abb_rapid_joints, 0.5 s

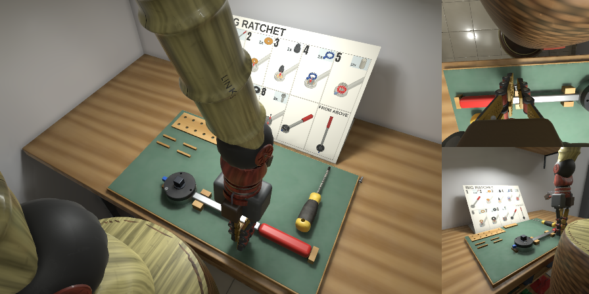R joints 24 -12 50 126 -4 21 163, 269 -114 50, -7 0 -100, 5 100 0, 7. Torso joints 258. Camera 18 -244 654, 56 35 -75, 47 -88 -6
MoveAbsJ [24.2,-12.0,49.6,125.6,-4.0,20.7,162.6], vmax, fine, tool0;
g_MoveTo 7.5;
Set_torso [258.4];

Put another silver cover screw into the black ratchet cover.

MoveAbsJ [24.7,-13.7,49.5,126.6,-0.7,17.6,158.9], vmax, fine, tool0;
g_MoveTo 0.3;
